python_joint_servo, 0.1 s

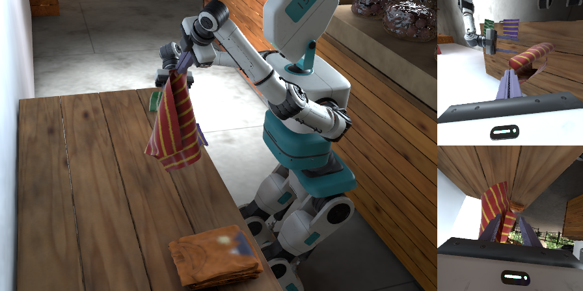R joints 80 44 -61 99 -62 62 -46, 489 -19 1035, 7 86 -51, -99 -1 -16, 53. L joints 123 25 -68 46 -62 106 -122, 519 119 1265, 15 -60 -79, -19 76 -62, 2. Torso joints 261. Base. Camera 864 1447 1864, -29 -80 -53, -95 30 6
right.servo_j([1.389, 0.771, -1.060, 1.721, -1.081, 1.090, -0.802])
right.gripper.move(0.053)
left.servo_j([2.154, 0.428, -1.190, 0.809, -1.074, 1.858, -2.132])
left.gripper.move(0.002)
torso.move(0.261)
base.move(0.000, 0.000, 0.000)

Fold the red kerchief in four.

right.servo_j([1.389, 0.758, -1.064, 1.721, -1.087, 1.080, -0.789])
right.gripper.move(0.051)
left.servo_j([2.155, 0.377, -1.183, 0.696, -1.067, 1.912, -2.247])
left.gripper.move(0.003)
